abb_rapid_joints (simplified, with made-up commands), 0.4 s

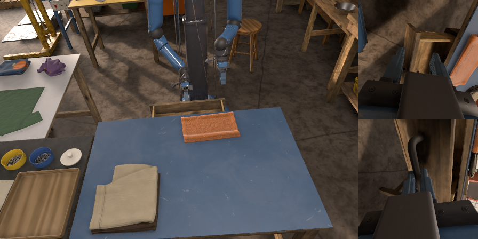R joints -46 -19 74 -86 -39 21, 381 -111 745, 87 -1 -49, 49 0 87, 12. L joints -25 -19 121 -10 -81 114, 386 118 895, 40 0 -92, 92 0 40, 50. Torso joints 760. Base. Camera 1684 -120 1911, -70 -3 -71, 4 100 -8
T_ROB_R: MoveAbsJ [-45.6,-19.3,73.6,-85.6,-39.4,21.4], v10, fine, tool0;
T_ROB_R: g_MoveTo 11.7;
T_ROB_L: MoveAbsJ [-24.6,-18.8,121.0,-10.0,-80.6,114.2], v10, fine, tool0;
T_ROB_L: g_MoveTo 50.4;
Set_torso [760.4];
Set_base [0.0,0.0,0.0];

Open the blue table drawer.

T_ROB_R: MoveAbsJ [-46.1,-19.7,73.9,-84.8,-39.2,21.4], v80, fine, tool0;
T_ROB_R: g_MoveTo 0.0;
T_ROB_L: MoveAbsJ [-24.5,-18.9,121.1,-10.0,-80.6,114.2], v80, fine, tool0;
Set_base [-28.0,0.7,-0.1];
